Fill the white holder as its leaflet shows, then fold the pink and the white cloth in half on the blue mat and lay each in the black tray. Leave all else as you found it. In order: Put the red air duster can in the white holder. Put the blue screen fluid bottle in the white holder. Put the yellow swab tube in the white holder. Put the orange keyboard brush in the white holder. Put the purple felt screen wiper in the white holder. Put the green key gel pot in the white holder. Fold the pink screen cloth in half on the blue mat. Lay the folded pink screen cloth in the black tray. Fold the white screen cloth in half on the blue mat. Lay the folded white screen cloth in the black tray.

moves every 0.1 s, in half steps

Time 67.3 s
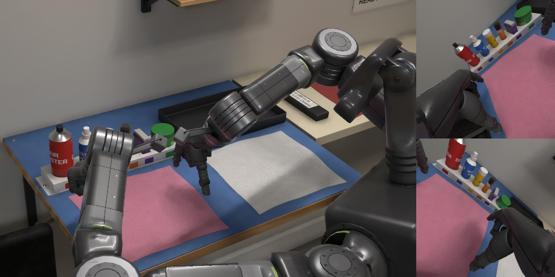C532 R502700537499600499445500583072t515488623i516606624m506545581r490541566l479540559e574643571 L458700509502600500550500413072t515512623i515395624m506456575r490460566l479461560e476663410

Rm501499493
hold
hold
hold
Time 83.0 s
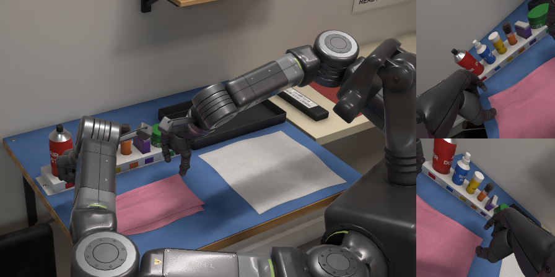C532 R493702551498600500443499582027t515518624i515576625m506543574r490541564l478540558e576645574 L450702523501600502552501415028t515483624i515423625m506457574r490459564l478461559e474664423

L502498499
Lr500501501
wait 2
R510498485497498497500t500503500i500497500
R520500467493498496500t500505500i500495500
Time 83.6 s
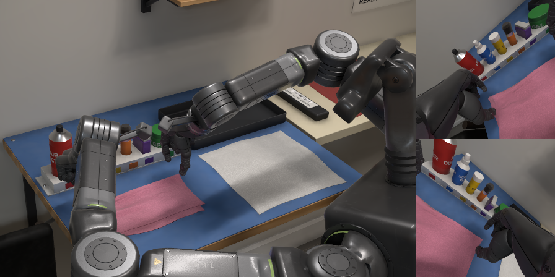C532 R494702551499600499442500582026t515518624i515575625m506543574r490541566l479539559e576645574 L450702523501600502552501415026t515482624i515425625m506457574r490460566l478461560e474664423

R529502448490500493500t500505500i500495500
R535502440487500491500t500501500i500499500
R536500436487500489500t501511498i501489498m500500499r500500499l500500499e491496490
R535502440487500489500t500502500i500498500m500500501r500499500l500500501e491496490
